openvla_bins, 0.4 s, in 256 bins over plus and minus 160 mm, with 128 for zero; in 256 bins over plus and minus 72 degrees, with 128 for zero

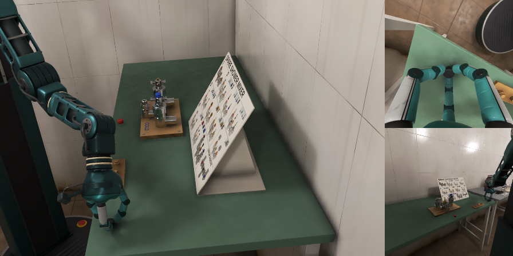R -207 234 954, 5 86 50, -6 -50 86, 17, tips 0 -17 152, 15 9 152, -14 8 152. Base. Camera 1544, -5 -86 -50

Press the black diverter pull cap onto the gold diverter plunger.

131 92 139 128 122 124 4 128 128 128 128 128 128 128 128 128 128 128 128
